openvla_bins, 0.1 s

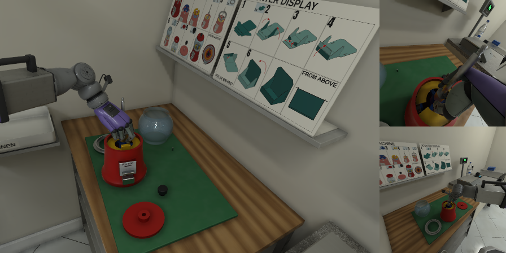R -221 31 823, -5 70 71, 87 38 -32, 31, tips 15 25 122, 24 71 123, 6 71 122, -9 31 77, -18 32 69. Base. Camera 646, 12 -85 -51

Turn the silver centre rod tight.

128 128 128 132 98 110 86 128 128 128 128 128 128 128 128 128 128 128 128 128 128 128 128 128 128
